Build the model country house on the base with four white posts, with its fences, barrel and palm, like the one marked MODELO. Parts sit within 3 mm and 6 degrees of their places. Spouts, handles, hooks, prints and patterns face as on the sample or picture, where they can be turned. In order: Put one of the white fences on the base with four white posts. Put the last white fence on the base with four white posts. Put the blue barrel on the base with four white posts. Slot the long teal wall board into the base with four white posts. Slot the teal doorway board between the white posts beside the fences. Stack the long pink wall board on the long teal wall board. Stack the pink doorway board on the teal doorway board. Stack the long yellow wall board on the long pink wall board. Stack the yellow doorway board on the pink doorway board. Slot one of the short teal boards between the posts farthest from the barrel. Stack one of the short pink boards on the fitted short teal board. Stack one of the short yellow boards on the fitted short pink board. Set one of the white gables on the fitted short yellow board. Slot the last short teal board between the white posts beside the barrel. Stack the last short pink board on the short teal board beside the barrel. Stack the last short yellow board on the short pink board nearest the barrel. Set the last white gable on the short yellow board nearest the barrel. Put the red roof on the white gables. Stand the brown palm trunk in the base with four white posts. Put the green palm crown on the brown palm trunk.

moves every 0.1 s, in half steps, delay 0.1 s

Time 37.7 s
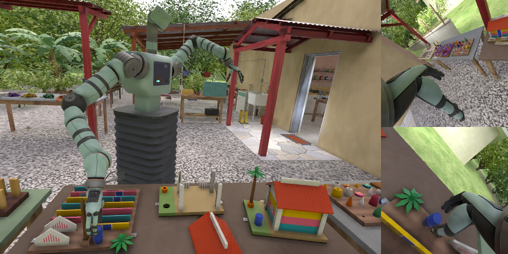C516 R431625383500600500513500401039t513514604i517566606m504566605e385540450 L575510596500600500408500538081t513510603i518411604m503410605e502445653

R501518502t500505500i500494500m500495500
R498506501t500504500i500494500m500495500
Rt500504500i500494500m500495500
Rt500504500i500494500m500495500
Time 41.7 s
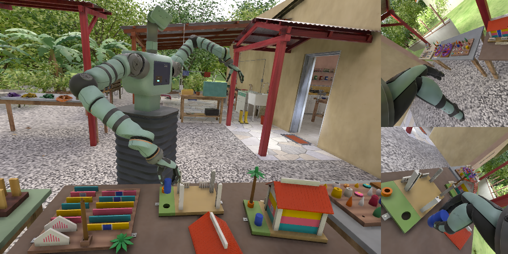C516 R483602419500600499593500536023t512521604i518556606m503556605e405518429 L576510596500600500408500538081t513510603i518411604m503410605e503444653

R493538541503482501500
R495552536
R496562529
R498564519
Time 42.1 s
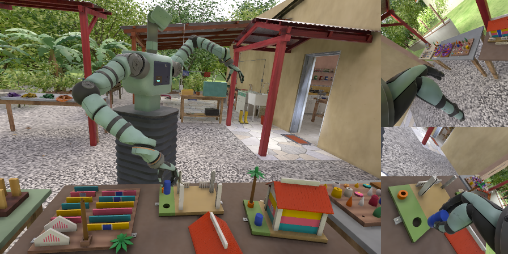C516 R482612427500600501589500546023t512521604i518556606m503556605e406528432 L576510596500600500408500538081t513510603i518411604m503410605e503444653

R498560510
R498550505
R497530504
hold
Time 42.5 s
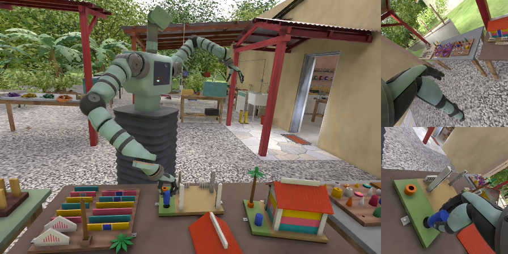C516 R482625429500600501589500545023t512521604i518556606m503556605e409537437 L576510596500600500408500538081t513510603i518411604m503410605e503444653

hold
hold
hold
R500498500501500497500
